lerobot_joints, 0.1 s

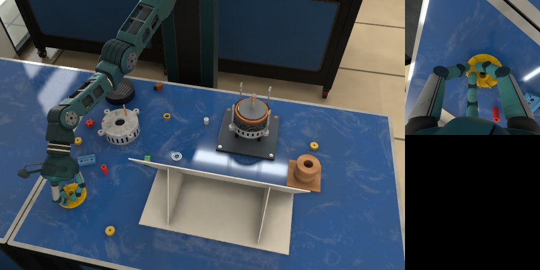R joints 14 67 27 25 -42 150, 786 -132 25, 28 3 -96, -95 -9 -28, 11, tips 0 -14 152, 12 7 152, -12 7 152. Torso joints 510. Base. Camera 1214 387 981, -61 -16 -78, -24 97 -1
{"j1.pos": 14.2, "j2.pos": 67.0, "j3.pos": 27.0, "j4.pos": 24.8, "j5.pos": -41.8, "j6.pos": 149.8, "grip.pos": 8, "thumb_x.pos": 0.0, "thumb_y.pos": -13.9, "thumb_z.pos": 152.3, "index_x.pos": 12.2, "index_y.pos": 7.1, "index_z.pos": 152.5, "middle_x.pos": -12.1, "middle_y.pos": 7.0, "middle_z.pos": 151.8, "t1.pos": 510.0, "forward.pos": 0.0, "left.pos": 0.0, "turn_left.pos": 0.0}

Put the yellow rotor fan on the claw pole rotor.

{"j1.pos": 13.5, "j2.pos": 68.6, "j3.pos": 26.1, "j4.pos": 19.4, "j5.pos": -48.2, "j6.pos": 154.2, "grip.pos": 8, "thumb_x.pos": 0.0, "thumb_y.pos": -14.0, "thumb_z.pos": 152.3, "index_x.pos": 12.6, "index_y.pos": 6.8, "index_z.pos": 152.0, "middle_x.pos": -12.9, "middle_y.pos": 7.0, "middle_z.pos": 152.2, "t1.pos": 510.0, "forward.pos": 0.0, "left.pos": 0.0, "turn_left.pos": 0.0}
